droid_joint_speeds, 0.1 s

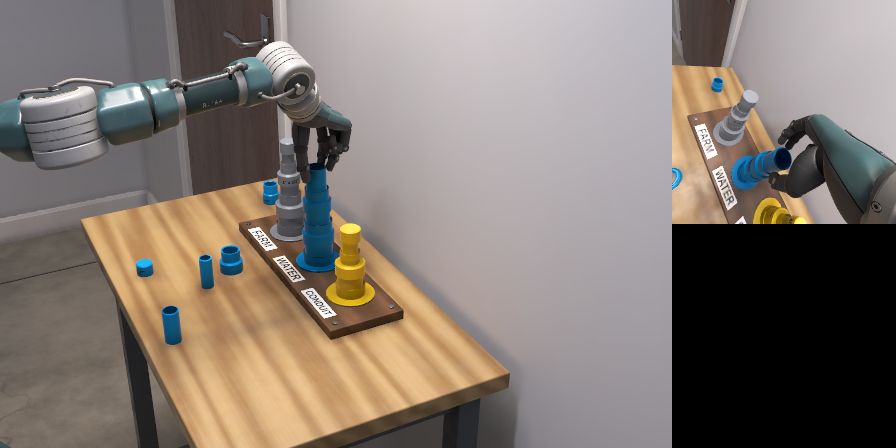R joints 6 104 -8 70 121 -60 -30, 465 -614 195, 0 1 -100, 100 7 0, 43, tips 15 18 124, 24 76 125, 6 76 125, -10 40 61, -21 39 55. Torso joints 575. Base. Camera -598 -1414 796, 72 51 -47, 58 -82 -1

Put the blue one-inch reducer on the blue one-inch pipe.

[0.72, 0.41, -0.79, 0.47, 0.27, 0.09, 0.23, 0.43, 0.000, 0.000, 0.000, 0.000, 0.000, 0.000, 0.000, 0.000, 0.000, 0.004, -0.002, 0.009, -0.005, -0.001, 0.021, 0.000, 0.000, 0.000, 0.00]
